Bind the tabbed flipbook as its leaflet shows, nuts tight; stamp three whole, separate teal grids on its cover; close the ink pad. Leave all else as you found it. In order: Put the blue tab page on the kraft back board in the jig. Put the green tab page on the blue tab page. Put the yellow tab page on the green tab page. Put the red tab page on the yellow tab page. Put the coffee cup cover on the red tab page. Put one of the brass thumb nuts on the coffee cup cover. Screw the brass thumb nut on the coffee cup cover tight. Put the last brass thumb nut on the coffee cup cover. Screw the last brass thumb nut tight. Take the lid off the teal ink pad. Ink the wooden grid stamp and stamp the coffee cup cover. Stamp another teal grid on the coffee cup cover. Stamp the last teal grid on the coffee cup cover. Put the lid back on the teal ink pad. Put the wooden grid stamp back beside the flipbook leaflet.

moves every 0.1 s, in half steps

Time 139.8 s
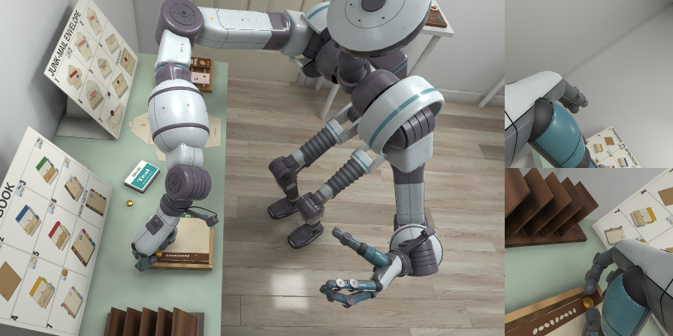C554 R474735343500600501425500433007t515537633i536574636m509555594e475649471 L578685326405492531530513595119t521513652i530370654m506370654e692774395

Rt493505500i505494500
Rt500506499i500494499
Rt504507499i496493498
Rt505506499i496494498
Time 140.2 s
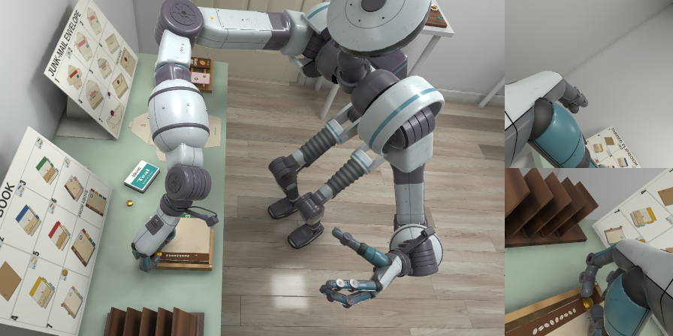C554 R474735343500600501425500433000t513544633i537567635m509555594e475649471 L578685326405492531530513595119t521513652i530370654m506370654e692774395

Rt504503500i497497499
Rt505502499
Rt506501499i496498498
Rt507501498i496498498
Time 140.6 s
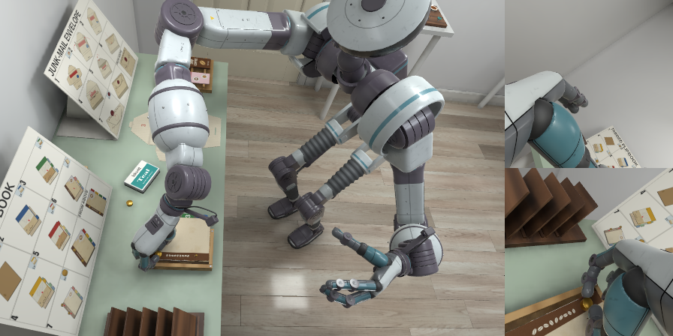C554 R474735343500600501425500434000t516542634i535568636m509555594e475649471 L577685326405492531530513595119t521513652i530370654m506370654e692774395

Rt508502498i495499498
Rt507502498i495498498
Rt507503498i495498498
Rt506504498
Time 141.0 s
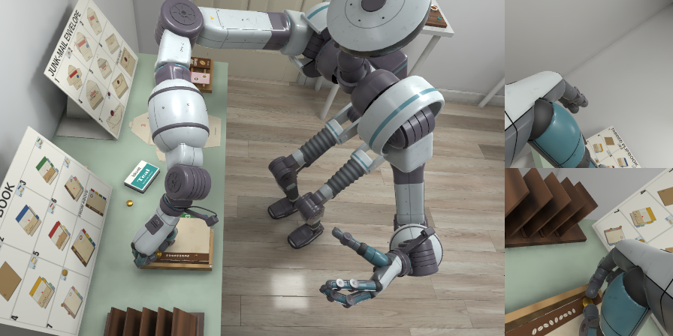C554 R474735343500600501425500434003t522539633i529570636m509555594e475649471 L578685326405492531530513595119t521513652i530370654m506370654e692774395

Rt505504498i499497499
Rt502498500i499503501
Rt501496500i499506500
Rt499496500i500505500
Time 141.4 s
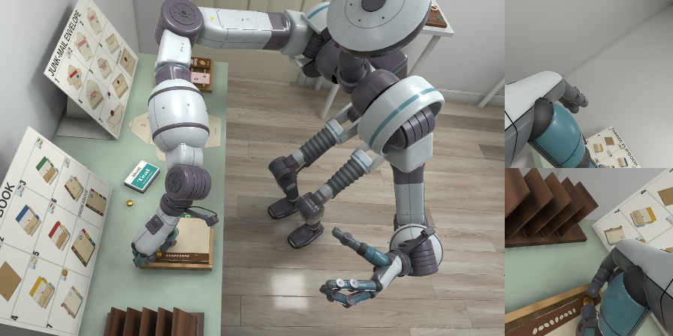C554 R474735343500600501425500433007t525537633i527575636m509555594e475649471 L578685326405492531530513595119t521513652i530370654m506370654e692774395

Rt495498500i505502500
Rt489501500i510498500
Rt487504500i512495500
Rt490505500i507495500
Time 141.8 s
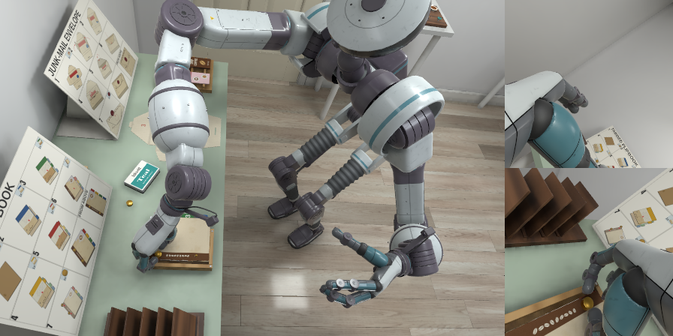C554 R474735343500600501425500433005t513538633i538572636m509555594e475649471 L578685326405492531530513595119t521513652i530370654m506370654e692774395

Rt497505499i501494499
Rt503506499i497493498
Rt505507499i496493498
Rt505504500i497496499
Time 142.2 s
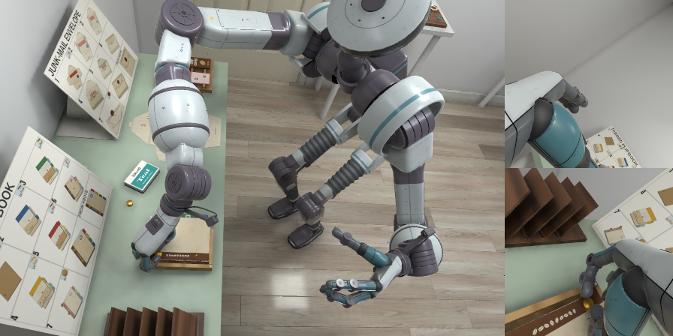C554 R474735343500600501425500434000t513543633i537566635m509555594e475649471 L578685326405492531530513595119t521513652i530370654m506370654e692774395

hold
Rt505502499i496498498
Rt506501499i496498498
Rt507501499i495498498
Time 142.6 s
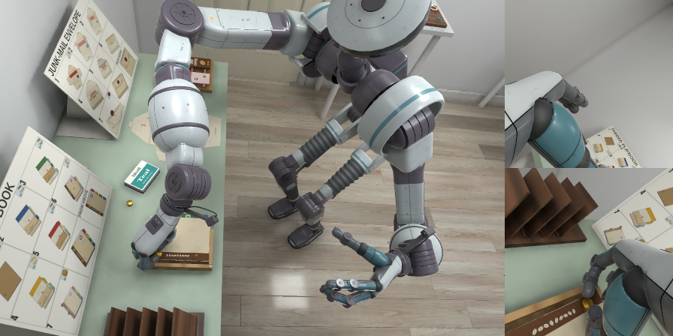C554 R474735343500600501425500434000t516541633i534569636m509555594e475649471 L578685326405492531530513595119t521513652i530370654m506370654e692774395

Rt508502498i496498498
Rt508503498i496498498
Rt507503498i496497498
hold
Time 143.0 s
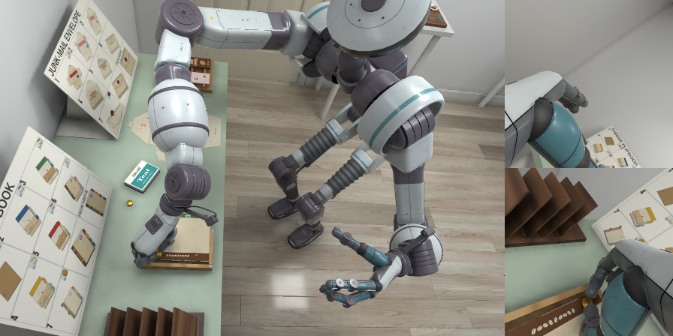C554 R474735343500600501425500434003t522539633i528570636m509555594e475649471 L577685326405492531530513595119t521513652i530370654m506370654e692774395

Rt503498500i498502500
Rt502497500i500505500
Rt501496500i500506500
Rt496498500i503504500
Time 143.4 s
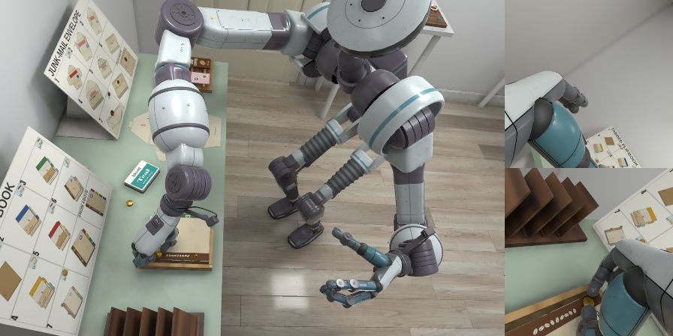C554 R474736343500600501425500433008t525536633i527575636m509555594e475649471 L578685326405492531530513595119t521513652i530370654m506370654e692774395

Rt491500500i508499500
Rt488503500i511496500
Rt490504500i509495500
Rt495505500i503495500
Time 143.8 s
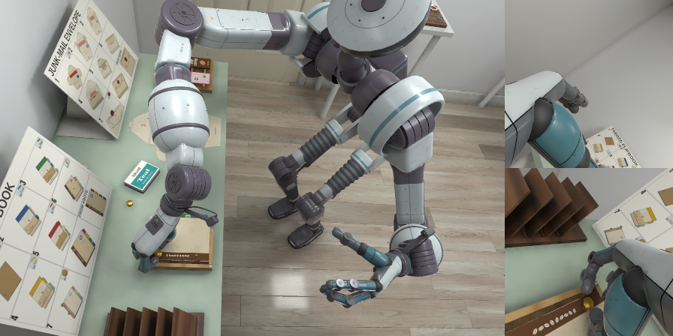C554 R474735343500600501425500433003t512539633i539571636m509555594e475649471 L578685326405492531530513595119t521513652i530370654m506370654e692774395

Rt501506499i499494499
Rt504507499i496493498
Rt505505499
hold
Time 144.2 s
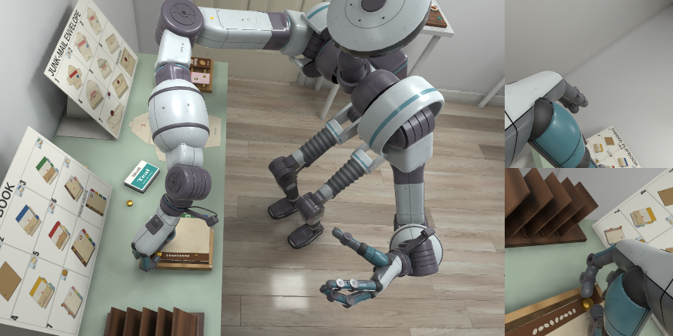C554 R474735343500600501425500433000t513544633i537567635m509555594e475649471 L578685326405492531530513595119t521513652i530370654m506370654e692774395

Rt504502499
Ri497497498
Rt505502499
Rt505502499i497498498
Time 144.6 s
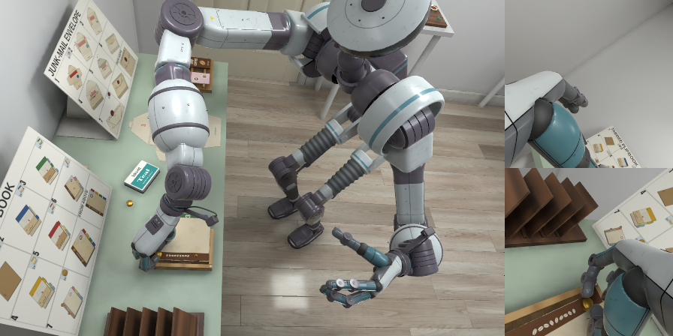C554 R474735343500600501425500433000t514543633i536567636m509555594e475649471 L578685326405492531530513595119t521513652i530370654m506370654e692774395

Rt505502499
hold
Ri498497498
Rt501499500i499501500
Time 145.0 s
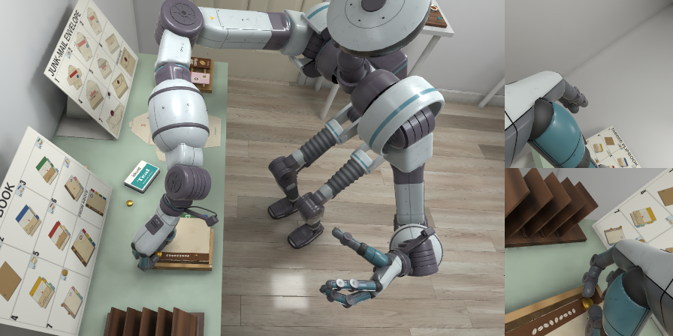C554 R474735343500600501425500433000t516542633i534569636m509555594e475649471 L578685326405492531530513595119t521513652i530370654m506370654e692774395

Rt499497500i501503500
Rt499496500i503504500
Rt498497500
Rt497499500i503501500
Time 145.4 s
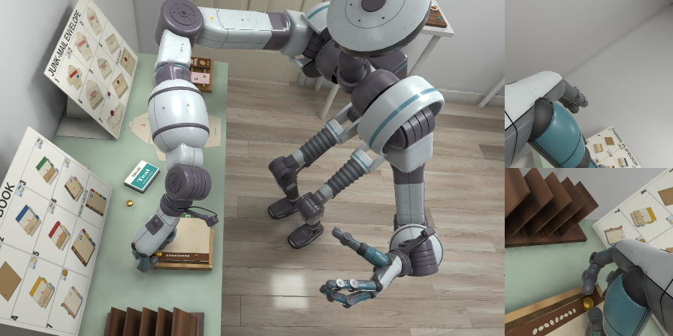C554 R474735343500600501425500433005t514539633i537572636m509555594e475649471 L578685326405492531530513595119t521513652i530370654m506370654e692774395

Rt496501500i503499500
Rt496502500i502498500
Rt498502500i500497500
Rt502504499i499496499
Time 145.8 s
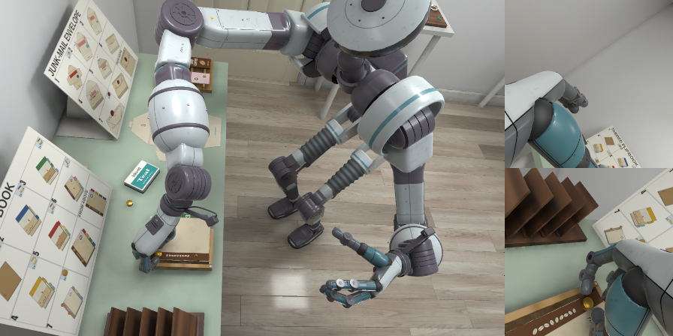C554 R474735343500600501425500433002t510540633i539570636m509555594e475649471 L578685326405492531530513595119t521513652i530370654m506370654e692774395

Rt505506499i497494499
Rt505506499i496494498
Rt504503500i497496499
hold
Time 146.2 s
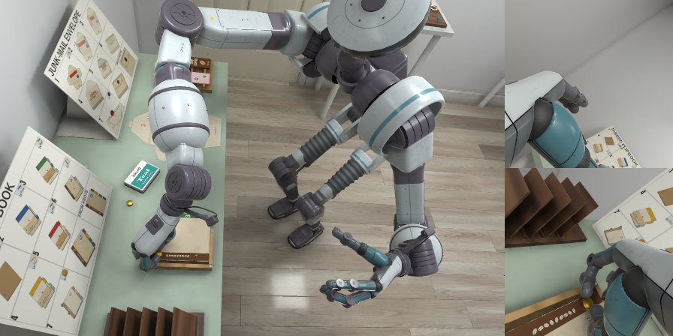C554 R474735343500600501425500433000t513544633i537567636m509555594e475649471 L578685326405492531530513595119t521513652i530370654m506370654e692774395

hold
hold
Rt504502499
Ri497497498
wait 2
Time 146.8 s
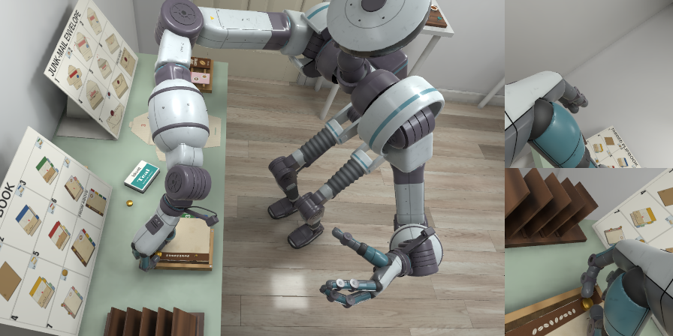C554 R474735343500600501425500433000t514543633i536567636m509555594e475649471 L578685326405492531530513595119t521513652i530370654m506370654e692774395

Rt504503499i498497498
Rt503503499i500498498
Rt500499499i502501499
Rt498496500i504503500
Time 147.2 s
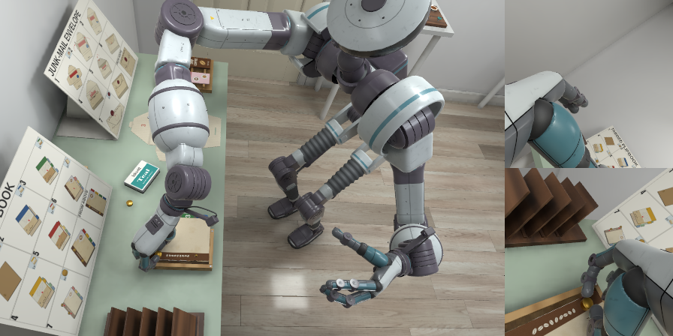C554 R474735343500600501425500433000t514543633i536568635m509555594e475649471 L578685326405492531530513595119t521513652i530370654m506370654e692774395

Rt498495500i502504500
Rt502496500i498505500
R500500500t507496500i493505500
Rt510497500i490504500
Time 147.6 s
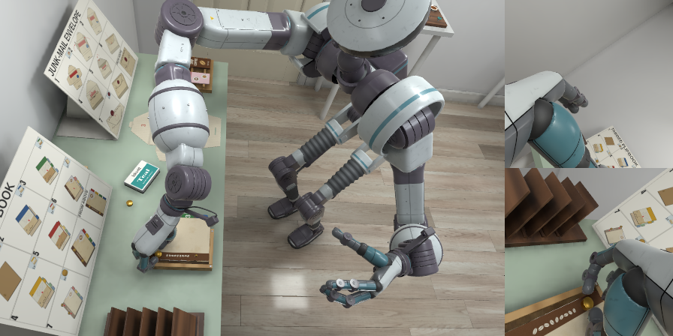C554 R474735343500600501425500434006t516538633i535573635m509555594e475649471 L578685326405492531530513595119t521513652i530370654m506370654e692774395

Rt499500500i501500500
Rt501501500i500502500
Rt504500500i496505500m500500499
hold
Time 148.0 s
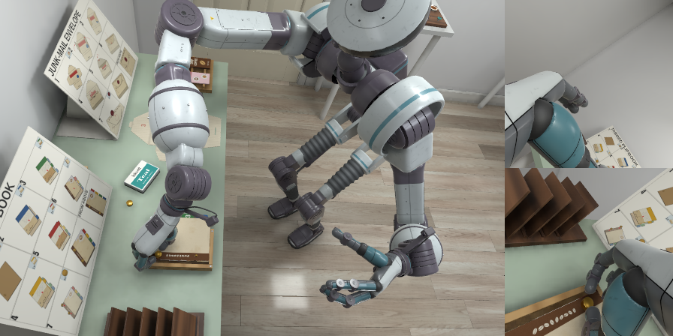C554 R474736343500600501425500434008t520537633i531577636m509555594e475649471 L578685326405492531530513595119t521513652i530370654m506370654e692774395

hold
R501498499i498500500
R503498497i499500500
hold
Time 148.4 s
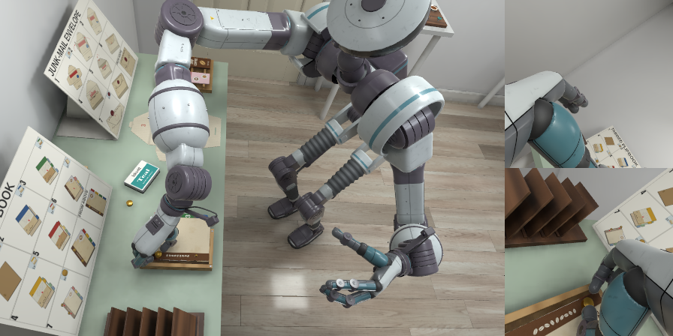C554 R474735342500600501425500434011t524536633i526580635m509555593e475649470 L578685326405492531530513595119t521513652i530370654m506370654e692774395

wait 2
Rt500503500i500497500
Rt500505500i500495500
Ri500495500
Rt500499500i501495500
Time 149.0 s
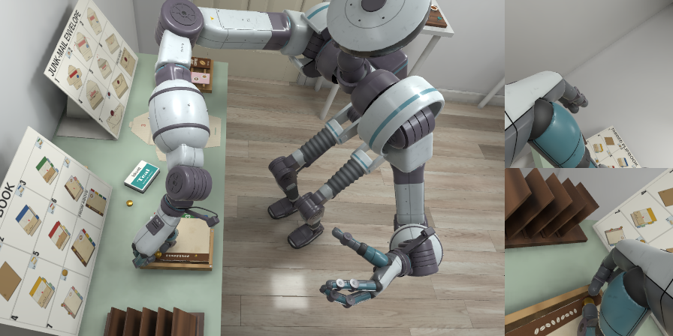C554 R474735342500600501425500433005t524540633i526576636m509555593e475649470 L578685326405492531530513595119t521513652i530370654m506370654e692774395

Rt500497500i501495500
Ri501495500
Ri500495500
R500500500t500503499i500498498
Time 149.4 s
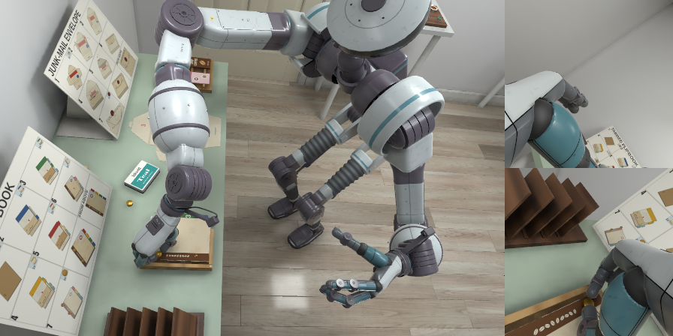C554 R474735342500600501425500434005t524537633i527570636m509555593e475649470 L578685326405492531530513595119t521513652i530370654m506370654e692774395

Rt501505499i501497498m500499497
Rt501507498i501496497m500499496
Ri501495498m500499496
Rt501507498i501494497m500500497
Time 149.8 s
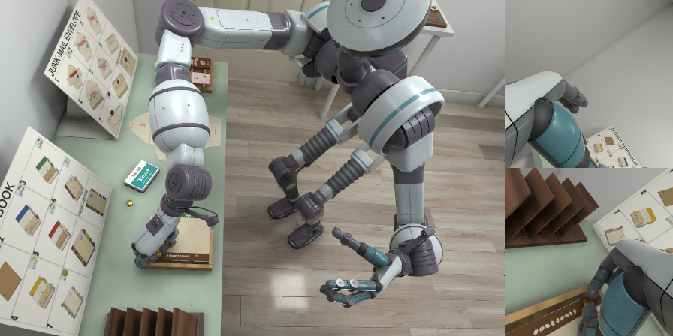C554 R474735342500600501425500434003t524539633i527571636m509554589e475649470 L578685326405492531530513595119t521513652i530370654m506370654e692774395

R500500500500506500500i501493497m500500497
R500500500499520501500t501508497m500501497
R500500500499532501500i501492496
R501500501500538500500
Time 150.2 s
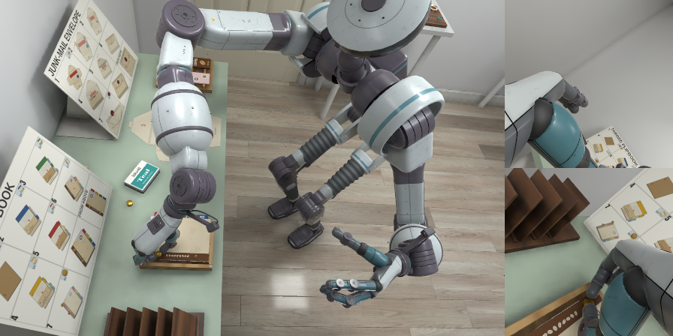C554 R474735343500600500416499445003t523539633i527571636m509555586e476649468 L578685326405492531530513595119t521513652i530370654m506370654e692774395

R501500501500538500500t502510496i502491495m500500498
R501502501500540500500
R503500500501540501500t502511496i502490495m500500498
R503500500501538501500
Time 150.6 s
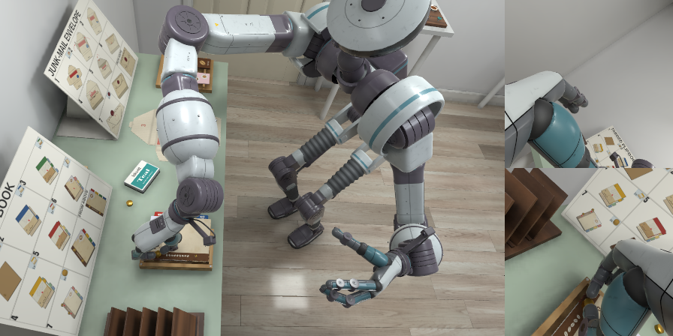C554 R474735343500600500405500470003t522540634i527571636m509555584e479649462 L577685326405492531530513595119t521513652i530370654m506370654e692774395

R503502500501538501500t503512495i502489494m500500499
R503502500500538500500
R503502500500540500500i502487493m500500498
R503502500501540501500t505513494
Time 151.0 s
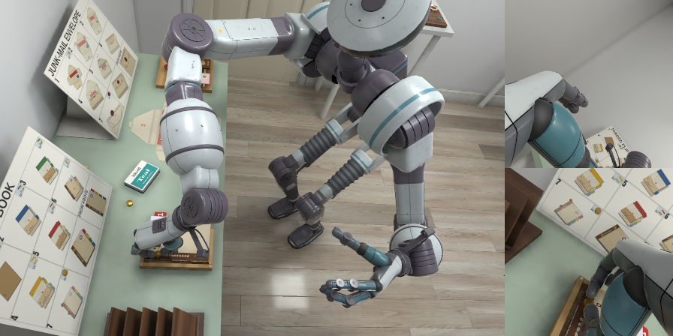C554 R474735343500600499400500497003t522540634i528571636m509555582e482650456 L577685326405492531530513595119t521513652i530370654m506370654e692774395

R503502500503538500500
R503502500503538500500t505514494i502486492m500501499
R503502500500538500500
R504502499500540500500t505515493i502485491m500500499
